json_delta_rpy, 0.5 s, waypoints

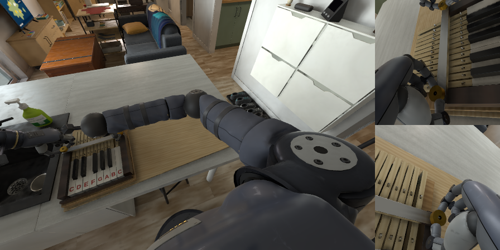R 566 12 985, 1 1 -100, 90 -44 1, 9, tips 17 30 106, 18 64 107, 7 45 63, -10 42 56, -22 42 51. L 612 226 986, 0 1 -100, -25 97 1, 10, tips 18 -29 106, 18 -64 107, 7 -45 62, -10 -43 56, -22 -42 51. Base. Camera 112 -41 1496, 51 -34 -79, -55 -83 0

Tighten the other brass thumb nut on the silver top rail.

{"right": {"position": {"x": -0.4, "y": -0.2, "z": 0.0}, "rotation": {"roll": -0.3, "pitch": 0.6, "yaw": -15.7}, "grip": 0.15, "thumb": {"thumb_x": -0.5, "thumb_y": -4.0, "thumb_z": 0.8}, "index": {"index_x": -1.0, "index_y": 3.1, "index_z": 0.2}, "middle": {"middle_x": 0.0, "middle_y": 0.0, "middle_z": -0.1}, "ring": {"ring_x": -0.2, "ring_y": 0.2, "ring_z": -0.3}, "little": {"little_x": 0.4, "little_y": 0.0, "little_z": -0.1}}, "left": {"position": {"x": 1.4, "y": -0.4, "z": 0.2}, "rotation": {"roll": -0.3, "pitch": 0.2, "yaw": -15.8}, "grip": 0.16, "thumb": {"thumb_x": -0.4, "thumb_y": 3.9, "thumb_z": 0.2}, "index": {"index_x": 0.1, "index_y": -3.5, "index_z": 0.5}, "middle": {"middle_x": 0.0, "middle_y": 1.0, "middle_z": 1.3}, "ring": {"ring_x": -0.2, "ring_y": -0.2, "ring_z": -0.2}, "little": {"little_x": 0.4, "little_y": 0.1, "little_z": 0.5}}, "base": {"forward": 0.0, "left": 0.0, "turn_left": -0.1}}
